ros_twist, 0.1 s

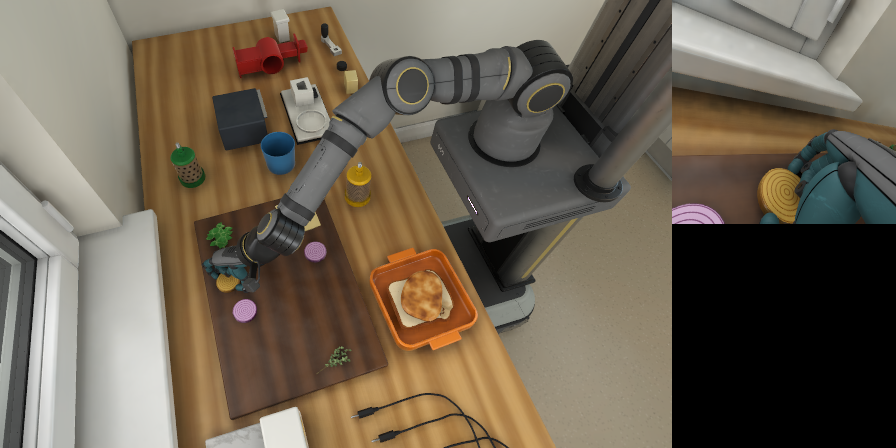R 691 107 12, 20 22 -96, 74 -67 0, 27, tips 14 12 90, 13 67 91, 5 37 61. Base. Camera 584 506 800, -15 -51 -85, -96 29 0

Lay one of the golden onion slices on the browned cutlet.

twist: {linear: {x: -0.003, y: 0.001, z: 0.058}, angular: {x: 0.00, y: 0.00, z: 0.00}}
gripper: {position: 0.026}
thumb: {thumb_x: 0.000, thumb_y: 0.000, thumb_z: 0.000}
index: {index_x: 0.000, index_y: 0.000, index_z: 0.000}
middle: {middle_x: 0.000, middle_y: 0.000, middle_z: 0.000}
cmd_vel: {linear: {x: 0.000, y: 0.000}, angular: {z: 0.00}}
